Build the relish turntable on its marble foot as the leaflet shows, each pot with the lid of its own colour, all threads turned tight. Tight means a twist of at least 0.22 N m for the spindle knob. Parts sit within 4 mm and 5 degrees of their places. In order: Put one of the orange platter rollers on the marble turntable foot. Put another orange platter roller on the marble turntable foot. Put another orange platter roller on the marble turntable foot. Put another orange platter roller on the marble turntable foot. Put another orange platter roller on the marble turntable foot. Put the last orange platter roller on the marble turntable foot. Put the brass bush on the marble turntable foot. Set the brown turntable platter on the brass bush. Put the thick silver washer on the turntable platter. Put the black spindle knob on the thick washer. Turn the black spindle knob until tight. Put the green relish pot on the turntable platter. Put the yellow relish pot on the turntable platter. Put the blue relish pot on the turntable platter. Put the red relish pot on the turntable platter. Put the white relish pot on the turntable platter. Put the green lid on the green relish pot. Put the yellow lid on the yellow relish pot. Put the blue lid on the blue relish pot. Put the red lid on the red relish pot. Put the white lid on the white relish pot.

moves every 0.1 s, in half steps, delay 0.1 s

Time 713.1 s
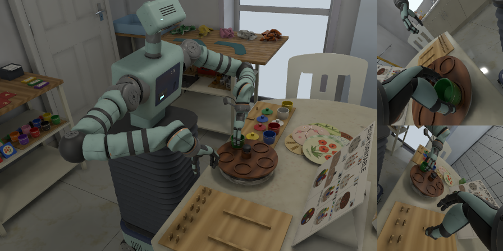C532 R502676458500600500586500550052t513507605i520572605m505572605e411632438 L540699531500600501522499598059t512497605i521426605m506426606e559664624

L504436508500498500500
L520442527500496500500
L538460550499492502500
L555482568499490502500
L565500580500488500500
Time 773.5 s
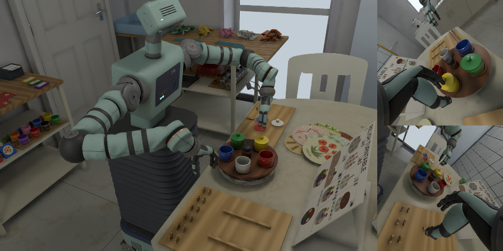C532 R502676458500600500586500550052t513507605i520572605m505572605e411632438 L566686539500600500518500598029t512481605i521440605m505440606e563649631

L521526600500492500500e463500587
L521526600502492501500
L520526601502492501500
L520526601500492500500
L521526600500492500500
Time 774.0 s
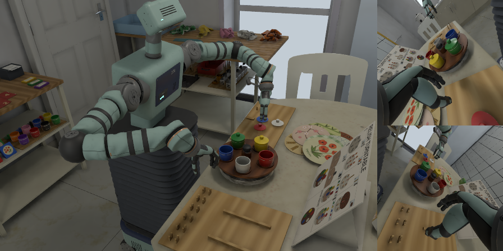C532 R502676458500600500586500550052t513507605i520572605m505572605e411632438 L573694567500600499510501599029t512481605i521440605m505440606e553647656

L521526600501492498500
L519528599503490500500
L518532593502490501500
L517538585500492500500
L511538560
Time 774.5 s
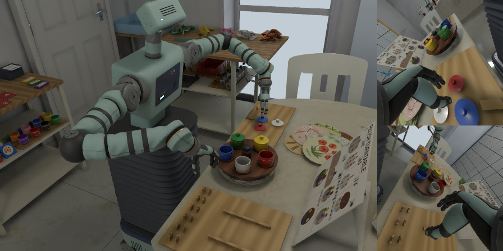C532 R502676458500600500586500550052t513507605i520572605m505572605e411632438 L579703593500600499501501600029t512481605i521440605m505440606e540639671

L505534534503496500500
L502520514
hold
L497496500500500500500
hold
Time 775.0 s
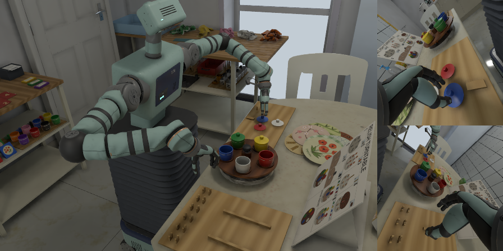C532 R502676458500600500586500550052t513507605i520572605m505572605e411632438 L580709600500600500499500600029t512481605i521440605m505440606e537640674

hold
L498498499
hold
L498502499
L497512498
L497520498
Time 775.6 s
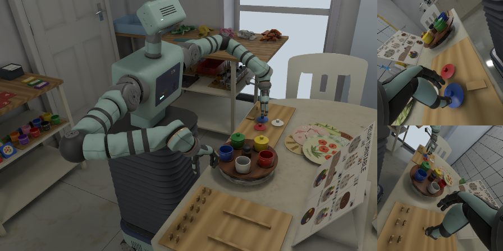C532 R502676458500600500586500550052t513507605i520572605m505572605e411632438 L580710600500600500499500600029t512481605i521440605m505440606e537641674

L497524500
L499518502
L499506502
hold
hold
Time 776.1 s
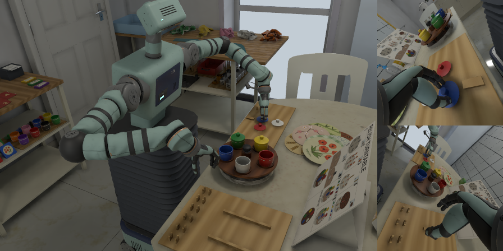C532 R502676458500600500586500550052t513507605i520572605m505572605e411632438 L580715600500600500499500600029t512481605i521440605m505440606e537645673

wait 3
L500494500
hold
L497496500
L497498500
Lt500495500i499503500m500504500
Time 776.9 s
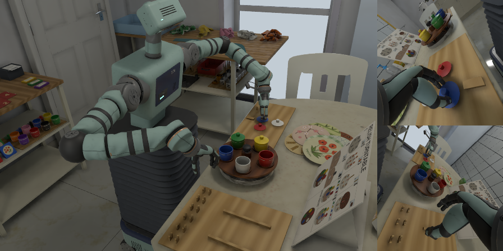C532 R502676458500600500586500550052t513507605i520572605m505572605e411632438 L580715599500600500499500600029t512481605i521440605m505440606e537645673

Lt500493500i499505500m500506500
Li500505500m500506500
Lt500494500i500505500m500506500
Lt500494500i500505500m500506500
Lt500494500i500505500m500506500
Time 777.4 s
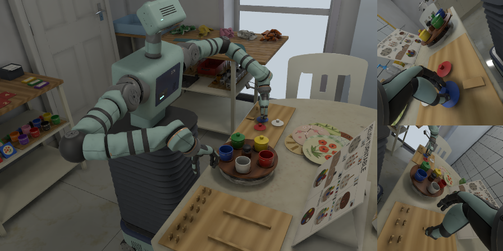C532 R502676458500600500586500550052t513507605i520572605m505572605e411632438 L580715599500600500499500600014t512474605i520447605m505448606e537645673

Lt500498499i500505500m500506499
Lt500497499i500501500m500502499
Lt501492498i499502499m500503498
Lt501487496i499503498m499504497
L499494502t501486495i499504498m499506497
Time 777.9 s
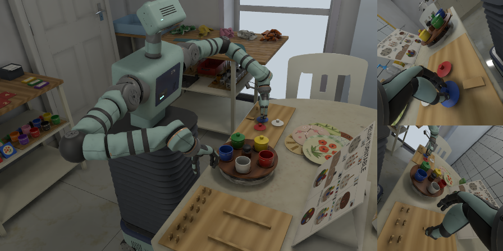C532 R502676458500600500586500550052t513507605i520572605m505572605e411632438 L580715599500600500499500600010t513472605i520449605m506450606e537645673

L497478500t501487496i499505498
L495458496t501490497m500506498
L487442481498504499500t500492498i499504499m500505498
L472436460498508499500
L459442440500508500500
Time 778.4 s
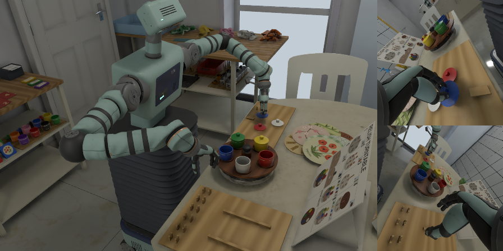C532 R502676458500600500586500550052t513507605i520572605m505572605e411632438 L578705596500600500501500600009t513471605i520449605m505450606e537640674

L451452424500510500500t501490497i500505499
L447462416499510502500t501489496m500506497
L447468416499510502500t501488496i499506498
L447468416499510502500
L446468418500510500500
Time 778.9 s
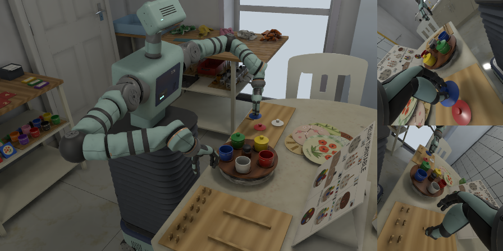C532 R502676458500600500586500550052t513507605i520572605m505572605e411632438 L565695575500600500510500599008t513471605i520449605m505450605e544640667

L444468417500510500500
L446468415497510500500
L446468415497510500500
L446468418500510500500
L446468418500510500500
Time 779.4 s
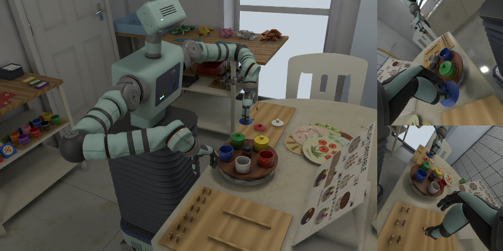C532 R502676458500600500586500550052t513507605i520572605m505572605e411632438 L550687551500600500520500598008t513471605i520449605m505450605e557648649

L444470417497510500500
L446470415497510500500
L447472416499510502500
L444480417499510502500
L446492418498510499500e497512396
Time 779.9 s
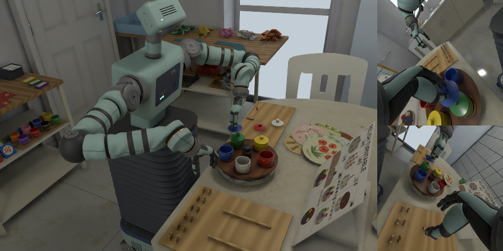C532 R502676458500600500586500550052t513507605i520572605m505572605e411632438 L535679527500600500529500596008t513471605i520449605m505450605e565649620

L453514428498510499500
L461532444497508500500
L477540468497506500500
L491540488499506502500
L497524500
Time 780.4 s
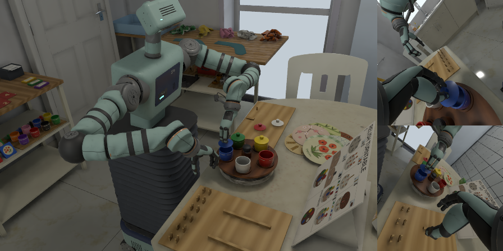C532 R502676457500600500586500550052t513507605i520572605m505572605e411632438 L525686511500600500537500593008t513471605i520449605m505450605e562654599

Lt499492498i499504499m500504499
hold
hold
Lm500505498
hold
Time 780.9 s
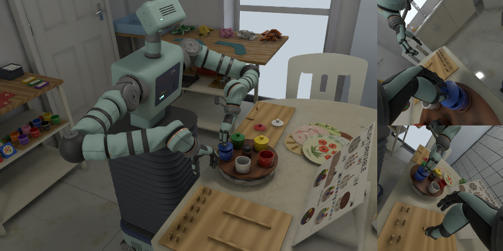C532 R502676458500600500586500550052t513507605i520572605m505572605e411632438 L525689511500600500538500593009t512471605i520449605m505450606e562657599

L500498503
L502498504
hold
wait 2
L499498504
L498500506t501491498
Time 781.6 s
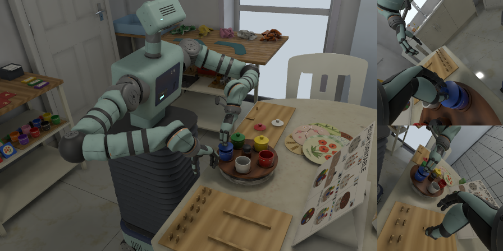C532 R502676458500600500586500550052t513507605i520572605m505572605e411632438 L525689512500600500538500593009t512471605i520449605m506450606e562657600

L499506504
L500512503
L500510503
L498506503
L499502502
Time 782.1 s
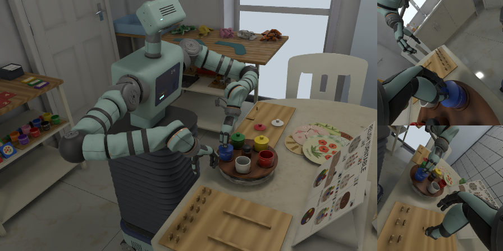C532 R502676458500600500586500550052t513507605i520572605m505572605e411632438 L525691512500600500538500593009t512471605i520449605m506450606e561659600

L500500500
L500500500
L499500502
hold
Lt502491497
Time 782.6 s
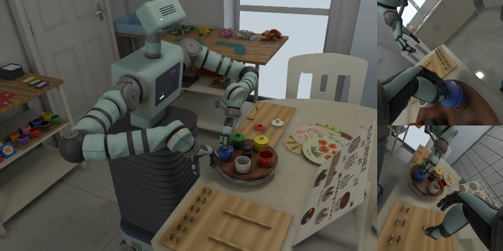C532 R502676458500600500586500550052t513507605i520572605m505572605e411632438 L525692512500600500538500593009t512471605i520449605m506450606e561659600

hold
hold
L499498502498498499500t500496499i500502499m500503499
Lt499500500i500501500m500499500
L498498503500496500500t499501500i500499500
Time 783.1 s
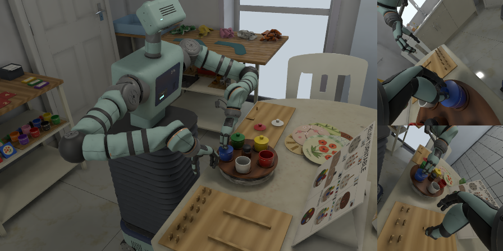C532 R502676458500600500586500550052t513507605i520572605m505572605e411632438 L525693512500600499537500593009t512471605i520449605m506450606e561660600

Lt500501500i500498500m500498500
L500488503t500502500i500497500m500498500
L500474503t500503500i500497500m500497500
L501456506t500508500i500492500m500492500
L505446514500498500500t501508499m500493499
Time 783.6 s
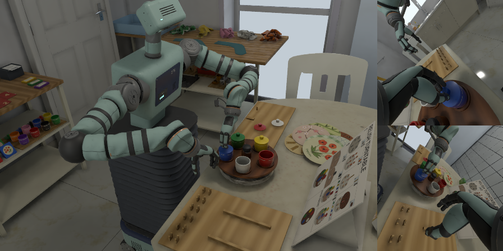C532 R502676458500600500586500550052t513507605i520572605m505572605e411632438 L525690512500600500536500593015t512474605i520446606m506447606e561658600

L521456533500496500500t501505499i500496500
L534472555500496500500e513486557
L548494573500494500500e507500582
L556512583500492500500e499504596
L556518586502492501500e490504602
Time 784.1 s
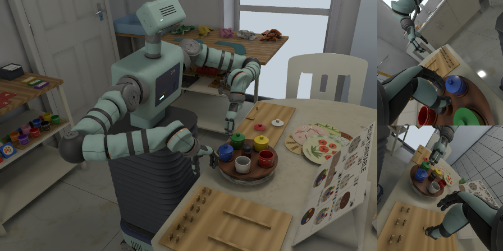C532 R502676458500600500586500550052t513507605i520572605m505572605e411632438 L533682522500600499532501595028t513481604i520440606m506440605e565652612

L554522585502494501500
L554524582500494500500
L554524582501492498500
L556522583501492498500
L556522583501492498500
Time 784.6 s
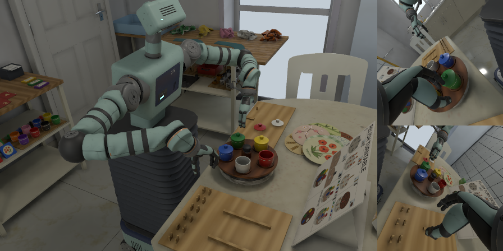C532 R502676458500600500586500550052t513507605i520572605m505572605e411632438 L547688543500600499526501597028t513481604i520440606m506440605e560652640

L554522585502492501500
L553524584502492501500
L554528582501492498500
L554532579501492498500
L547542572500494500500
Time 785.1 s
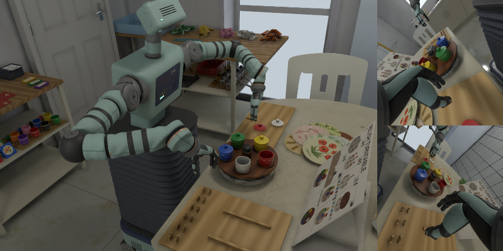C532 R502676458500600500586500550052t513507605i520572605m505572605e411632438 L564696568500600499518501598028t513481604i520440606m506440605e549646660

L539550561500494500500
L526548539501494498500
L511540518
L501522506
hold
